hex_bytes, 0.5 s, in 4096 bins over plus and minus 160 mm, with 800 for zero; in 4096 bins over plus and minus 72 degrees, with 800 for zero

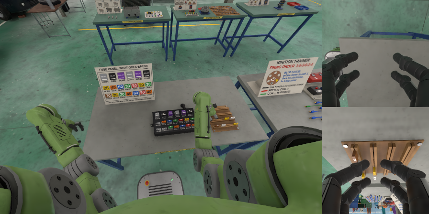R 365 716 412, 57 82 7, -12 0 99, 18, tips 19 -17 147, 18 17 147, -18 17 147, -18 -17 147. L -505 687 253, 0 100 0, -13 0 99, 60, tips 19 38 147, 18 -38 147, -18 -37 147, -18 38 146. Base. Head -7 56. Camera 817, 0 83 56, 100 0 0

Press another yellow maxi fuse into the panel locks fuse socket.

3E67D4BA98068097FFDBA8008008008008008008008008008008008007F87FF7FC800800800867800800800800800800800800800800800800800800800800800
